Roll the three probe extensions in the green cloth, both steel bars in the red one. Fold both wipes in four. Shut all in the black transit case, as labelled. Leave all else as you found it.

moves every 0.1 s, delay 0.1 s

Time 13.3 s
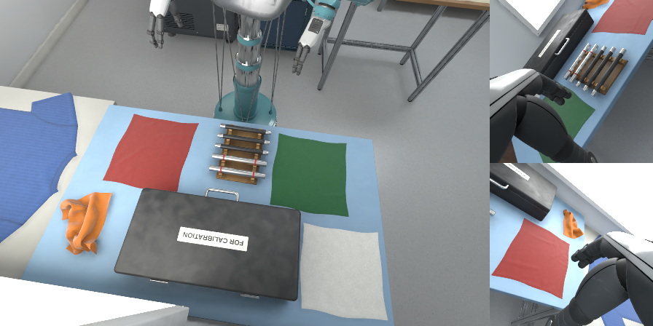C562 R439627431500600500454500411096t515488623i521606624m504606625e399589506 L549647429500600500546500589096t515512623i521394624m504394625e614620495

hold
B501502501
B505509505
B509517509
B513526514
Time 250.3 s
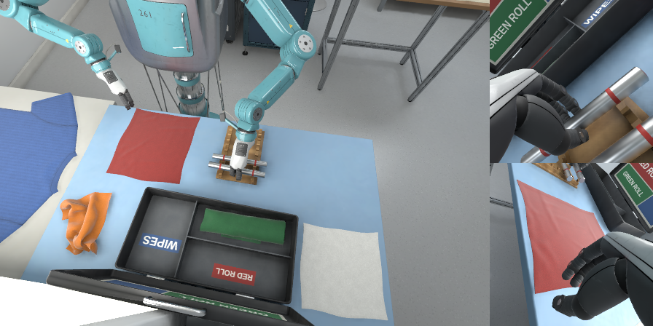C562 R385692416501600498560498420024t515527625i521566625m504566625e304629466 L494693344500600500517500599014t516468624i524439625m503438625e542635426

hold
L499494501
L497490501
L492488502i496521491m501513494
L486489504
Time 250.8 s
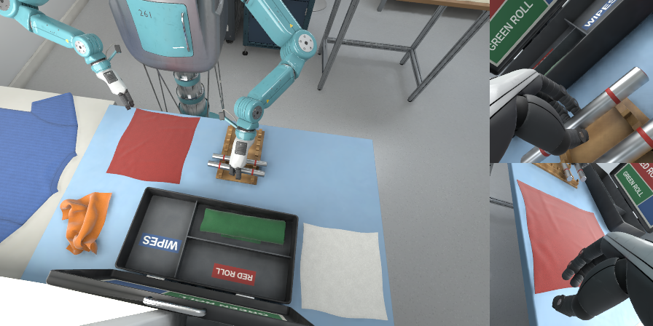C562 R385692416501600498560498420024t515527625i521566625m504566625e304629466 L493690344500600500517500599014t515468624i522439625m504438625e542634425

L480491506500499500500
L476494508
L474497509i500520492m501512495
L474498509
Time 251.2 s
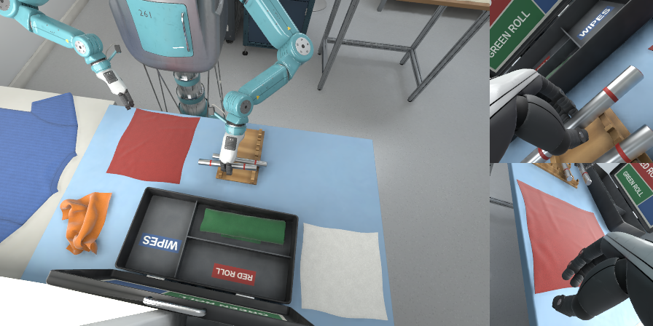C562 R385692416501600498560498420024t515527625i521566625m504566625e304629466 L483688347500600500516500599014t515468624i519438625m503439625e539637424

L474498508
L474498508
L473498509e488507493
L474498509e487506493
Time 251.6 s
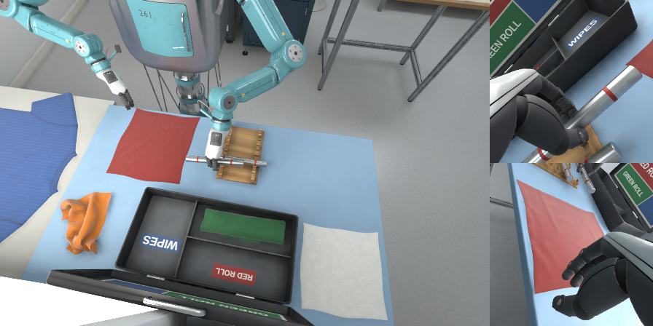C562 R385692416501600498560498420024t515527625i521566625m504566625e304629466 L472688351500600500516500599014t515468624i519438625m504439625e533641421

L474498508e486507494
L474498508e484508494
L474499509e484509494
L474498509e484508494
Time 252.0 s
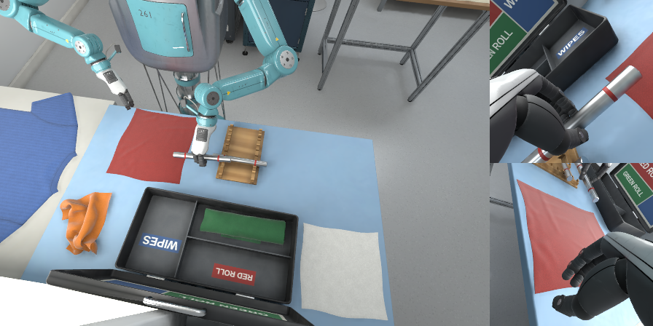C562 R385692416501600498560498420024t515527625i521566625m504566625e304629466 L461688355500600500516500599014t515468624i519438625m504439625e527644419

L474498509t502469487i501521492
L475498509
L476499512
L477499514
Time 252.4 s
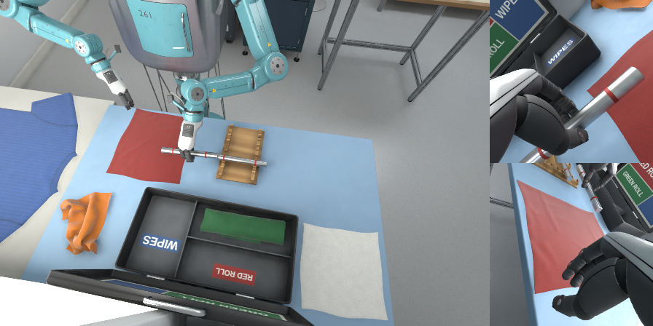C562 R385692416501600498560498420024t515527625i521566625m504566625e304629466 L450689359500600500516500599014t515468624i520439625m504439625e519648417

L478500516
L479501518
L480501519
L480501518t501469486
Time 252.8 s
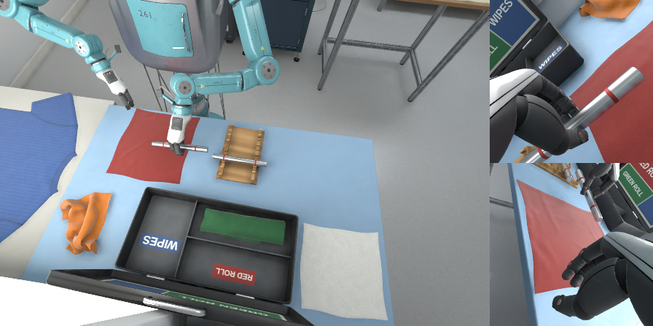C562 R385692416501600498560498420024t515527625i521566625m504566625e304629466 L441689366500600500516500599014t515468624i520439625m504439625e513652418

L480501518
L480501518
L481501519
L481501519e486505501
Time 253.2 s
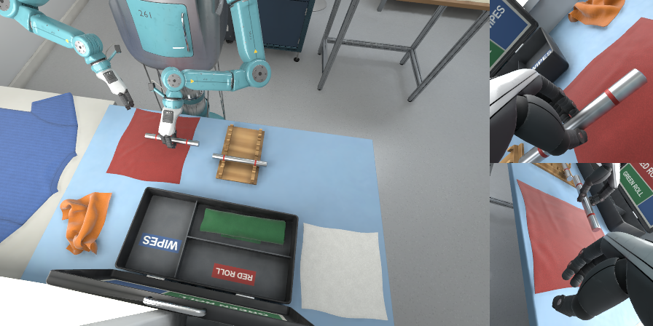C562 R385692416501600498560498420024t515527625i521566625m504566625e304629466 L433691374500600500516500599014t514468624i520439625m504438625e507655420

L480501519
L480501518
L480502518
L481502518
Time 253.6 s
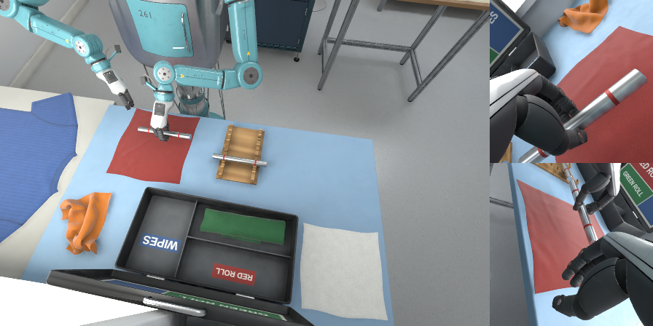C562 R385692416501600498560498420024t515527625i521566625m504566625e304629466 L424692382500600500516500599014t513468624i520439625m504438625e500658421

L482506517
L484511515
L491515509
L496517504
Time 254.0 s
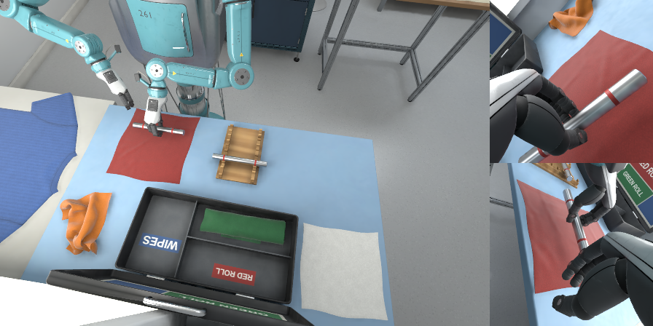C562 R385692416501600498560498420024t515527625i521566625m504566625e304629466 L418697388500600500516500599014t513468624i520439625m504438625e494661424

L499514501
L500509500
L500503500
hold
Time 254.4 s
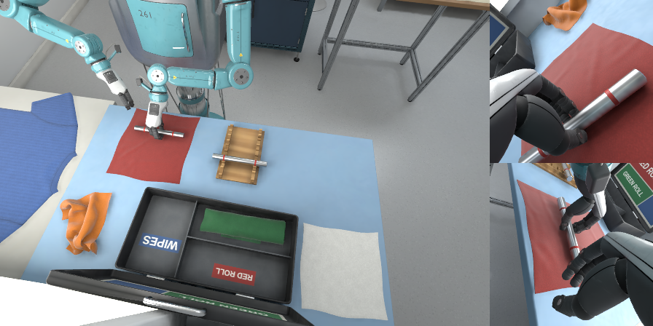C562 R385692416501600498560498420024t515527625i521566625m504566625e304629466 L418702388500600500516500599014t513468624i520439625m504438625e494661426

hold
Lt503472488i500518492m501512494
Lt502476491i500516494m501510495
L500500500t501483494i500511496m501508496
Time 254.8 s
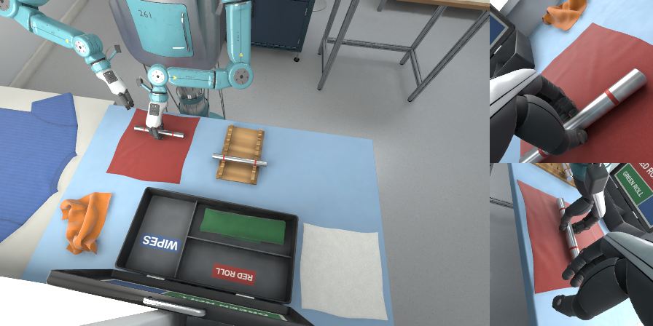C562 R385692416501600498560498420024t515527625i521566625m504566625e304629466 L418702388500600500516500599015t513468624i520439625m504438625e494662426

Lt500494498i500504499m500503499
Lt500501500i499499500m499500500
Li499498500m499498500
Lm500499500
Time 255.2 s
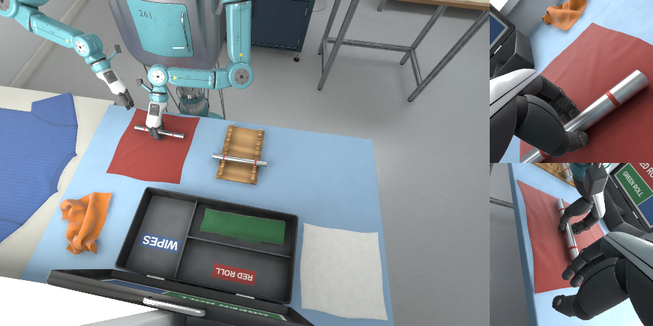C562 R385692416501600498560498420024t515527625i521566625m504566625e304629466 L418702388500600500516500599019t513471624i520437625m503437625e494662426

Lt500499500i500499500m500499500
Lt500502500i500497500m500497500
Lt501503500i501495500m500495500
Lt502503500i501497500m500497500
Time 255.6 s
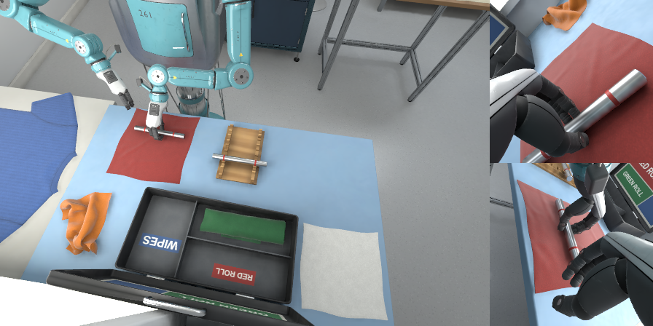C562 R385692416501600498560498420024t515527625i521566625m504566625e304629466 L418702388500600500516500599024t513473624i520434625m503433625e494662426

Lt502501500
Lt501502500i501498500m501499500
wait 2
L500499500m500499500
L500497500e501497496
L500494500
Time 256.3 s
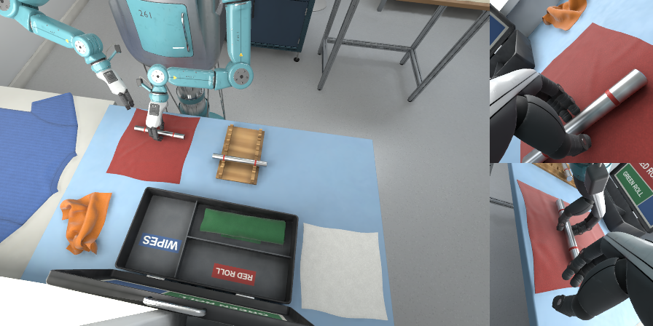C562 R385692416501600498560498420024t515527625i521566625m504566625e304629466 L418702388500600500516500599030t515476624i521431625m504431626e494661425

L500493500
L500492500
L500490500
L500489500
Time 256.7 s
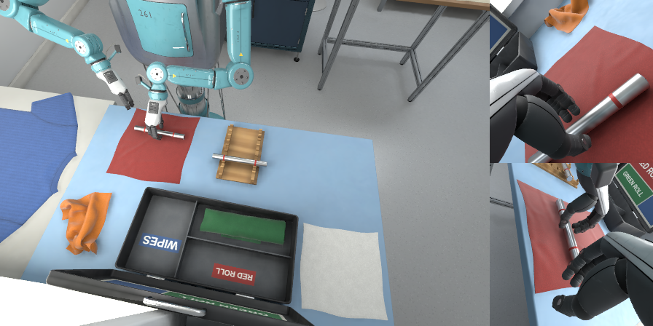C562 R385692416501600498560498420024t515527625i521566625m504566625e304629466 L418699388500600500516500599030t515476624i521431625m504431626e494660424

L500490500
L500491500
L500492500
L500494500
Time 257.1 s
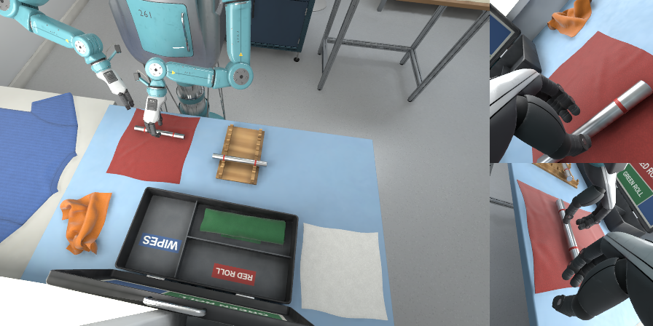C562 R385692416501600498560498420024t515527625i521566625m504566625e304629466 L418694388500600500516500599030t515476624i521431625m504431626e494660423

L500496500
hold
L500499500
hold
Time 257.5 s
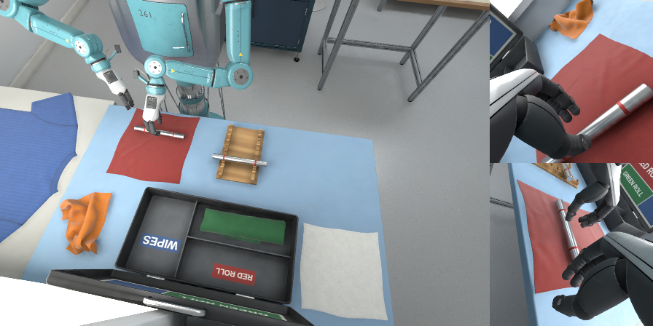C562 R385692416501600498560498420024t515527625i521566625m504566625e304629466 L418693388500600500516500599030t515476624i521431625m504431626e494660423

hold
L503496498
L506491497
L512487495
L519486492
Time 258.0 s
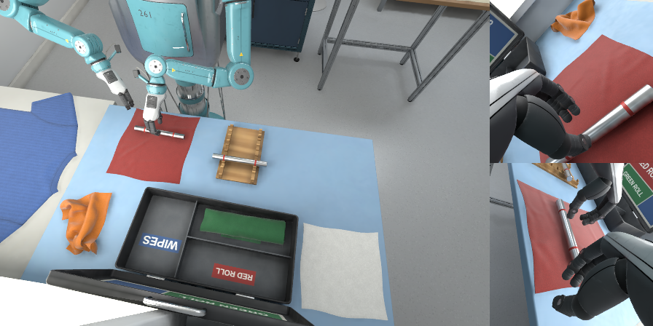C562 R385692416501600498560498420024t515527625i521566625m504566625e304629466 L420690388500600500516500599030t515476624i521431625m504431626e496659422

L526490489
L531495488e530492497
L534499487
L534500486t500501500i500499500
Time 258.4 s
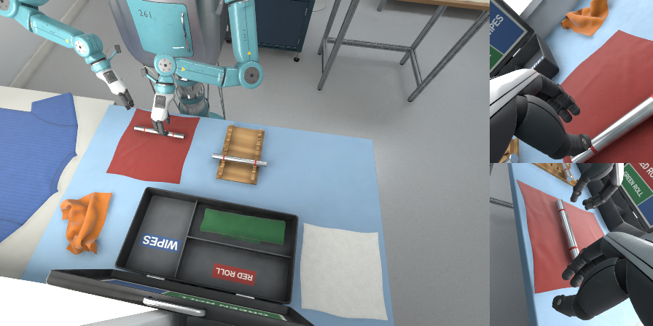C562 R385692416501600498560497420024t515527625i521566625m504566625e304629466 L431687383500600500516500599030t515476624i521431625m504431626e508656421

L534500487
L534500486
L534500486
L534500486m500499500
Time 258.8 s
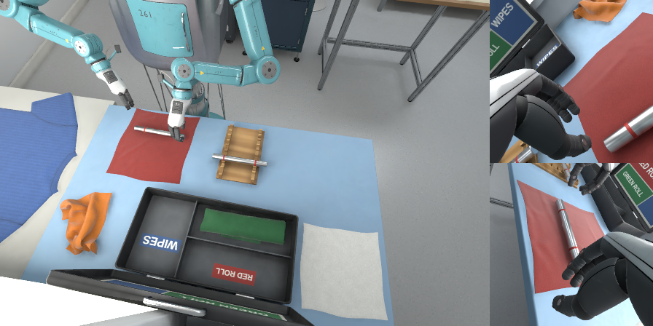C562 R385692416501600498560497420024t515527625i521566625m504566625e304629466 L446687377500600500516500599031t515476624i521430625m504431626e521652423

L534500487e530484505
L534500487
L534500486
L534501487t500501500
